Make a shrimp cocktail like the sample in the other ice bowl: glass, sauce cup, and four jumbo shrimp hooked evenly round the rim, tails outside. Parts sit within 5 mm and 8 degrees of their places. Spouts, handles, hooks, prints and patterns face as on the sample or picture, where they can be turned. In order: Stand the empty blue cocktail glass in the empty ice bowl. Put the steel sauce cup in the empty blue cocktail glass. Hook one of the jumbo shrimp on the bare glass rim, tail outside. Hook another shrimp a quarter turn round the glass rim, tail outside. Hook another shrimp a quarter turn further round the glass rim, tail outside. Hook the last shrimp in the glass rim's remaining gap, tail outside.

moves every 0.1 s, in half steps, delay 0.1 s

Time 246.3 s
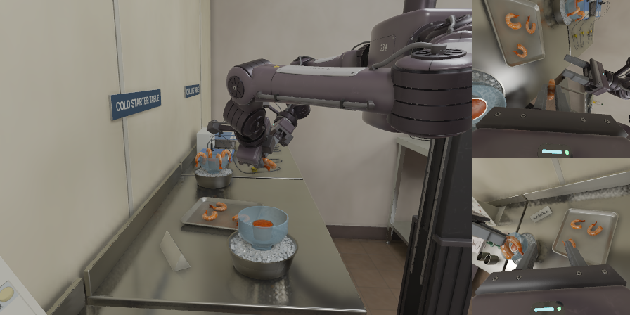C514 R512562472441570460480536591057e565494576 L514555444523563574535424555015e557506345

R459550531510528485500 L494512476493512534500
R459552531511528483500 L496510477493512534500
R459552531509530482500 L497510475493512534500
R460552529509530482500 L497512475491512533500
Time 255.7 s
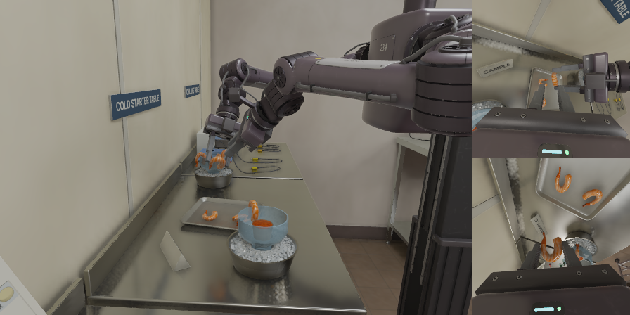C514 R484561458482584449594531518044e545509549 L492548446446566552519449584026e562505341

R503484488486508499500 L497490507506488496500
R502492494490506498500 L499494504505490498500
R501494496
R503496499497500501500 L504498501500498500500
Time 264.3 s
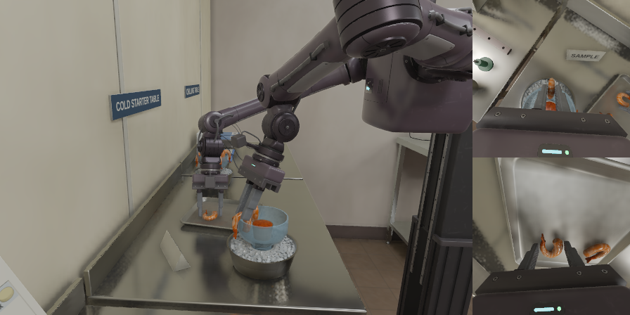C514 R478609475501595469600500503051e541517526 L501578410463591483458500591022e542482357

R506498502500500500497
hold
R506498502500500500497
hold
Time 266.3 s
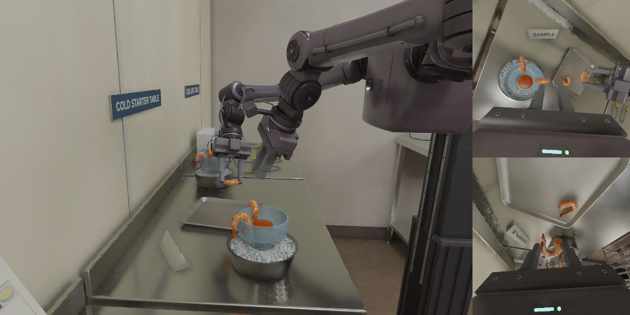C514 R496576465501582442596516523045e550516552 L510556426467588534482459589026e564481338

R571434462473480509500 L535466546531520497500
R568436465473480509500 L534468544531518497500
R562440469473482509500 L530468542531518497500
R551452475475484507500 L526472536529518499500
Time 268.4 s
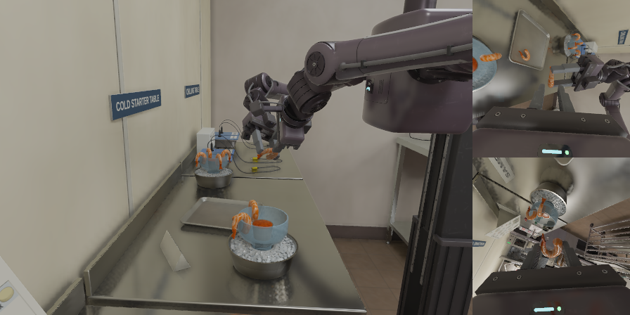C514 R519553452511555417584539537045e563519565 L522543442484563576502423564026e580487331

L498516521503502499500
L497516525503502499500
L498518521
L499514519
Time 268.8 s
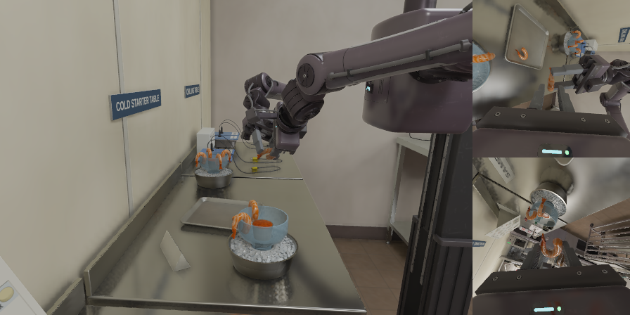C514 R519553452511555417584539537045e563519565 L521547447487562577502422563026e574487333

L502510516
L502506512
L501504507
L502504505
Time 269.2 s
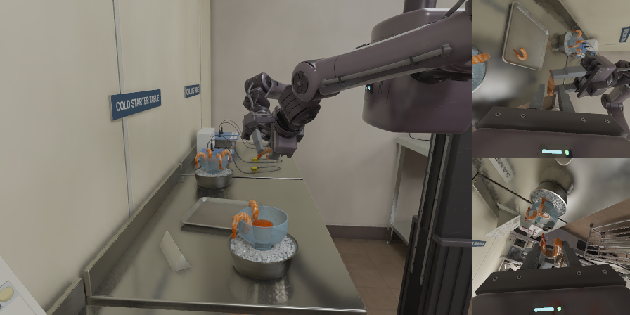C514 R519553452511555417584539537045e563519565 L521549450486562577502422563026e570487334

hold
hold
L502498501500500500488
hold
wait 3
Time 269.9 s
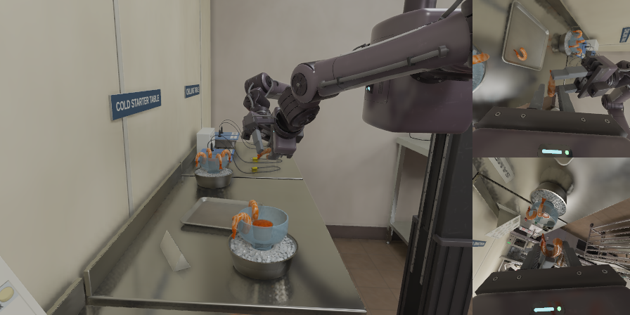C514 R519553452511555417584539537045e563519565 L520550450487562577502422563026e570487335

hold
hold
hold
R504498501500500500509
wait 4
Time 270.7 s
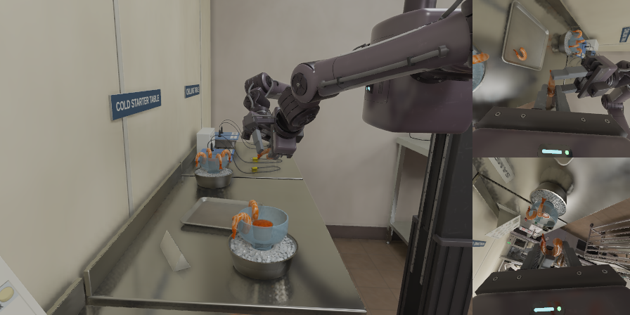C514 R519553452511555417584539537045e563519565 L521550450487562577502422563015e570487335

hold
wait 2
R501496507
R501490513
R498482525
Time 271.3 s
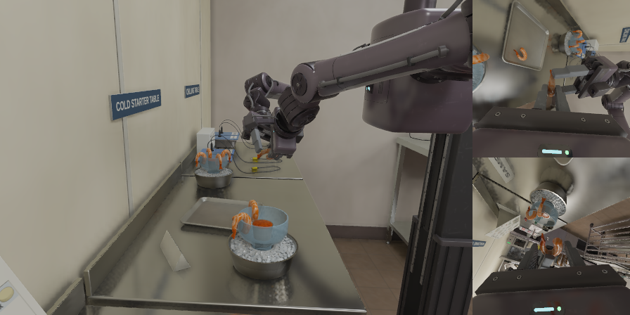C514 R519552453511555417584539537054e563519565 L520550450487562577502422563015e570487335

R498478536499498502503
R497484540503492508500 L503498499498498499500
R494494536507488516500 L501500496500494496500
R493506527509482521500 L501502492499486491500
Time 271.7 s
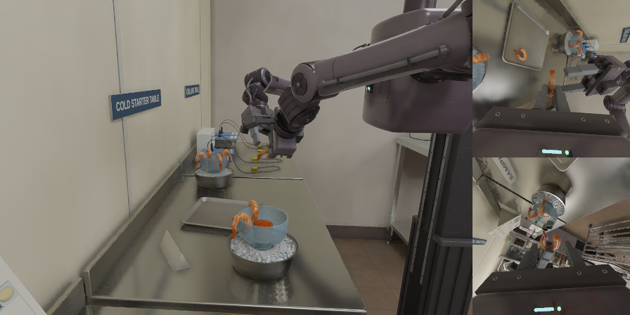C514 R518549460511556418582541540054e564516568 L521550450486563577501423563015e570487335

R495516517512480524500 L499504487498480488500
R496522509512478524500 L499504480498476484500
R495524507512478524500 L499506476497472481500
R495526507513478527500 L499506476497470481500
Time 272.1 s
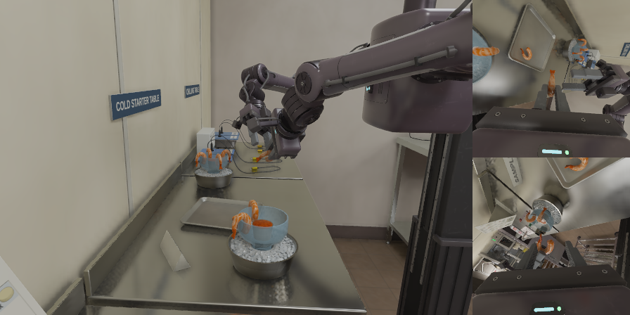C514 R516552464513564425567550554057e562512568 L520551447482565574485424563015e572487333

R494528509513480527500 L500506474497470480500
R493530508512480524500 L500506472497470480500
R493532506512478524500 L499508471497470481500
R493532506511478526500 L497508469497470481500
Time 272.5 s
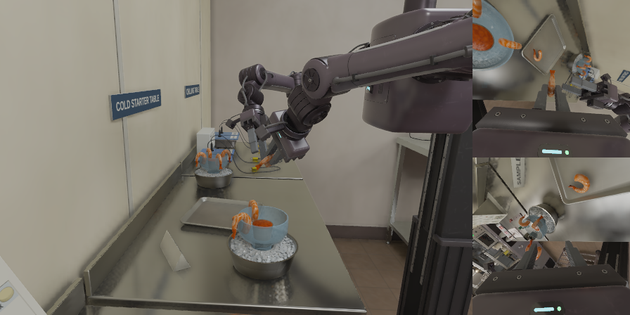C514 R515558465511573433547556569057e559510566 L519552441476570568460429558015e576488332

R491534505511480526500 L497508469497472480500
R491534505511480526500 L500510468497472480500
R491536505512480524500 L500510468497470481500
R491536505512480524500 L500508468497470481500
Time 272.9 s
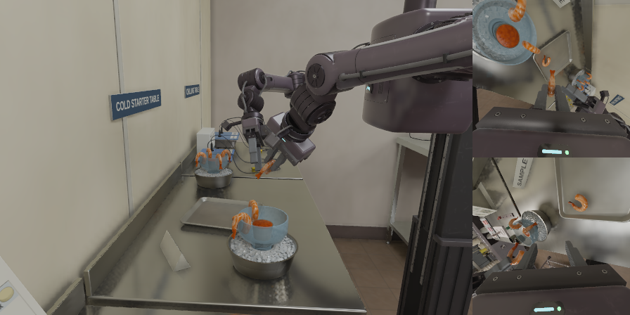C514 R512566466506580441523556579057e556509564 L518555434472575560437438548015e579488331

R490536503511478526500 L501508466497470480500
R490536503511478526500 L501510466497470480500
R490536503511480526500 L501510466497470481500
R490536504511480526500 L501510466495470481500
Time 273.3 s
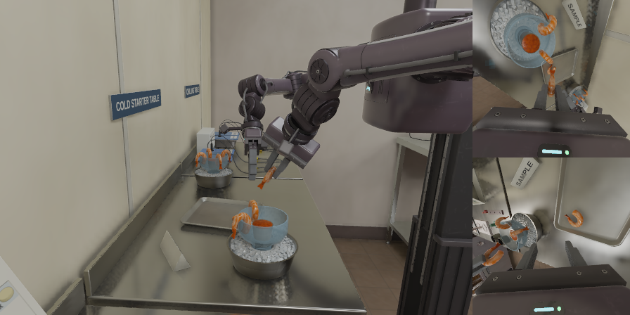C514 R510575467499586449499551586057e554510562 L518557426471580552419450532015e582488330

R491538505514478525500 L500508468497472480500
R490536503514478525500 L500508468497472480500
R490534503511480526500 L500508468497470481500
R490532503511480526500 L501508470497470481500
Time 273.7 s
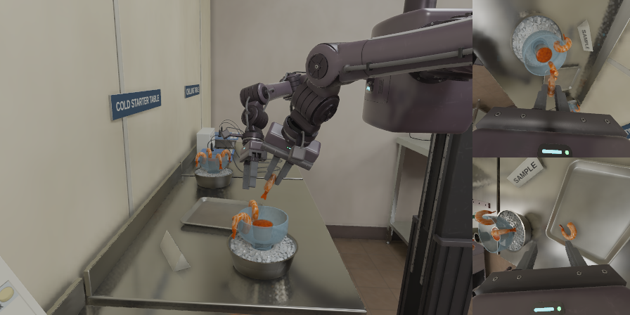C514 R507583467490589456475540588057e553511560 L518559418473585544408464513015e583488330

R492530503511480526500 L503508471497470480500
R490528503511478526500 L503508471497470480500
R490528503512478524500 L502508473495470481500
R492524503510480523500e497498497 L503506475495472481500e481490505
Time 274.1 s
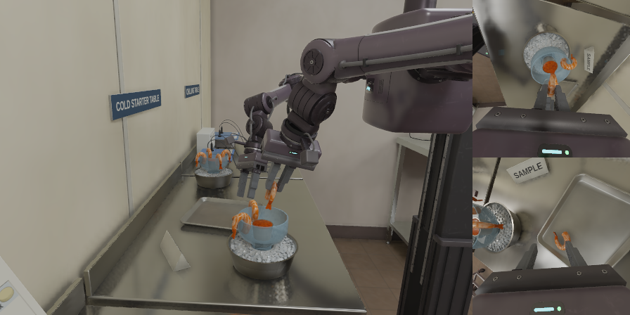C514 R504590467479590462455526585057e553512559 L518561411477590537403479491015e582488330

R492520503510480523500 L503506477497472481500e483488506
R494516504508482523500 L503504482498474484500
R497514503508486518500 L504504484498478484500
R497508503507488516500 L504502489498484488500
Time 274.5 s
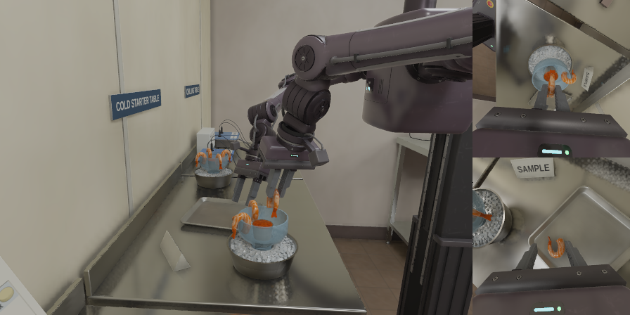C514 R502595468469588465439510578057e553512559 L518563406483594530405492471015e579486331

R497506501506490513500 L503500493499488491500
R501504503503494508500 L503500497499490493500
R501502503500496504500 L503500499499494497500
hold
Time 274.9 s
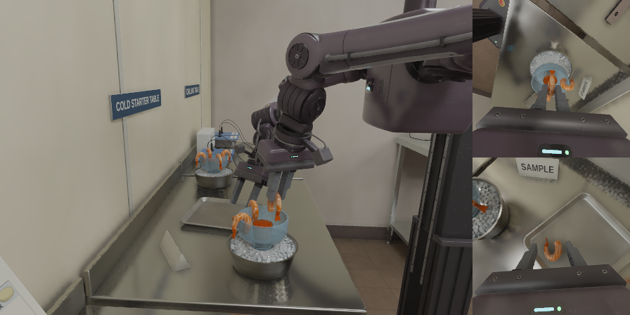C514 R501597468464587466433501574057e553513559 L518564404487595528408499461015e577486331

R501498503500500500500
L504498501500500500500
R502498501
hold
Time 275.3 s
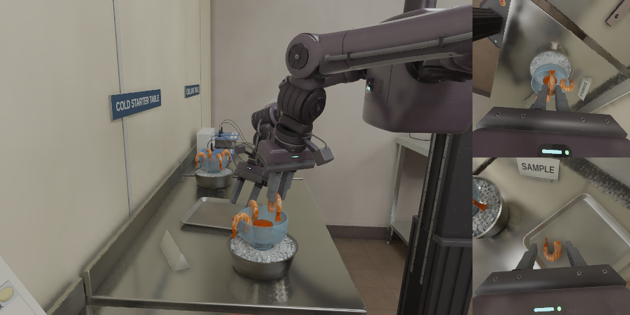C514 R501597468463587466432500573057e554513559 L518564403487595528408499460015e578486331

R504504501 L502506501
R504510501 L504516501
R502518501 L504528500
R502522501 L505534498
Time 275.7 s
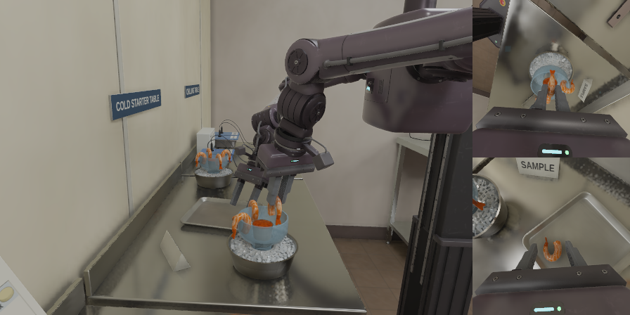C514 R501599468463587466432500573057e554513559 L518567403487595528408499460015e578486331

R504522501500498500500 L504534500500498500500
R503522503 L504530500
R503518503 L504524500
R501516503 L504520500500500500500
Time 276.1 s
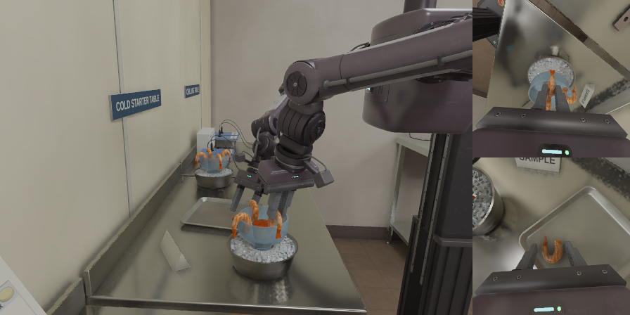C514 R501604468464587466431500573057e554515558 L518574402487595528409499459015e577488332

R501514503 L504516500
R504512501500500500497 L502512501
R502508501 L502508501
R502506501 L502504501500500500511
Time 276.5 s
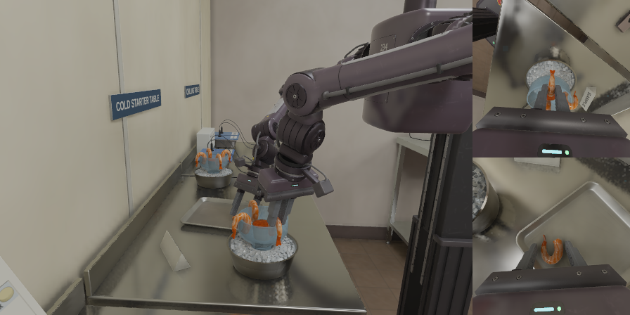C514 R501607468464587466431500573057e554517557 L519578402487595528409500459015e577488332

hold
R503502503499500502497 L503498503
hold
R502500501500500500497
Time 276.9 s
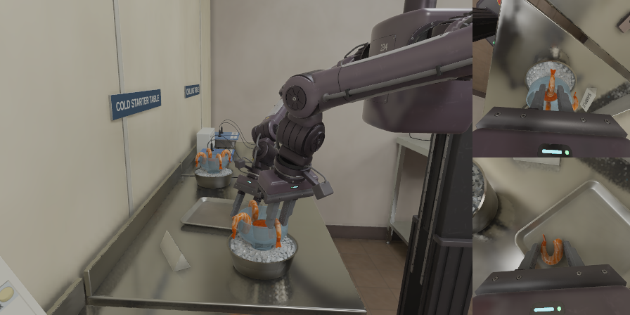C514 R501608468463586466431500573051e554517557 L519578402487595528409500459026e576489332

R502498501
R502498501500500500497
hold
hold
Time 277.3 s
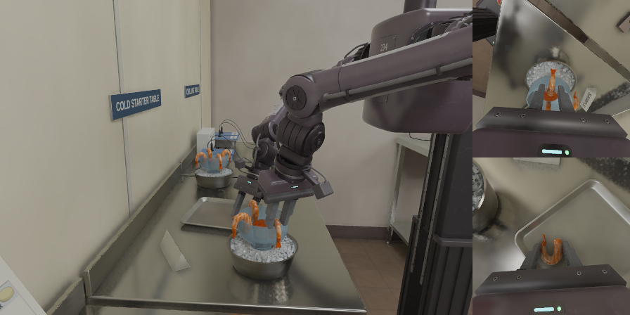C514 R501608468464587466431500573046e554517557 L519578402487595528409500459026e576489332

R501490503500500500497 L504494501
R501480503 L504490501
R503464503 L502484501
R504452501500502500500 L502478501
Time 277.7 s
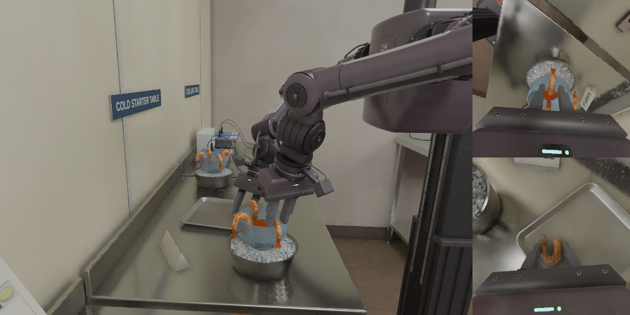C514 R501606468464587466431500573045e554517557 L519577402487595528409500459026e577489332

R501448498493510497500 L502468505
R497452497483520495500 L499462508502498501500
R497464497479526494500 L493462519510492502500
R497474497478528491500 L489466528516488502500
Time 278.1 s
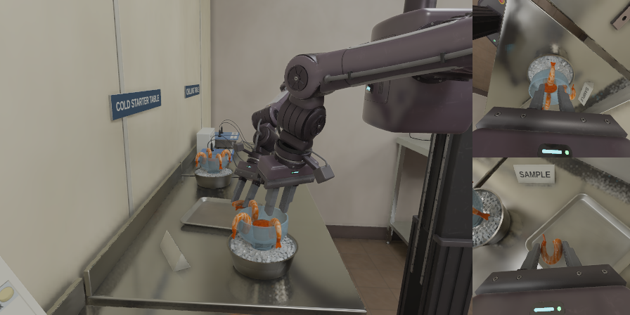C514 R500595467462585463440508579044e555514560 L518570403486595529409500458026e578488331

R496476494478528491500 L484468535518486503500
R493476495477528493500 L481472537520484504500
R494476493477530493500 L477474540520484504500
R494476493478530491500 L476476544520484504500
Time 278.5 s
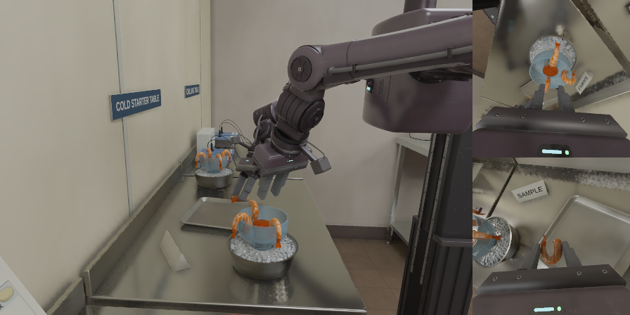C514 R499590466459580457459526588044e558515563 L514564411480589541415505448026e580488331

R491474494477528493500 L474476548520484504500
R491474494477528493500 L474476550520484504500
R492474493477528493500 L473476552518486503500e475494509
R492472493477528493500 L471478551518486503500e473494509
